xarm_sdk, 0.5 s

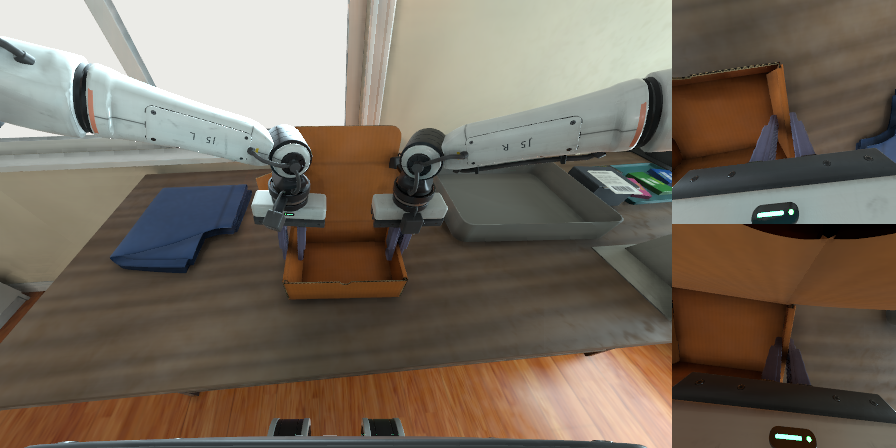R 460 -137 843, 0 -1 -100, 2 -100 1, 9. L 455 98 850, 0 10 -99, -3 99 10, 22. Base. Head 0 47. Camera 147 0 1278, 68 0 -73, 0 -100 0
right.set_servo_cartesian([459.6, -136.7, 842.6, 179.7, -0.2, 1.4])
right.set_gripper_position(59)
left.set_servo_cartesian([454.8, 98.4, 850.3, 174.1, 0.2, -178.6])
left.set_gripper_position(147)
base.move(0.0, 0.0, 0.0)
head.move(-0.1, 47.0)

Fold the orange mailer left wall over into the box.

right.set_servo_cartesian([459.5, -133.9, 838.6, 180.2, -0.2, 1.5])
right.set_gripper_position(0)
left.set_servo_cartesian([455.8, 102.7, 839.7, 178.7, 0.2, -178.3])
left.set_gripper_position(0)
base.move(0.1, 0.0, 0.0)
head.move(-0.2, 46.8)
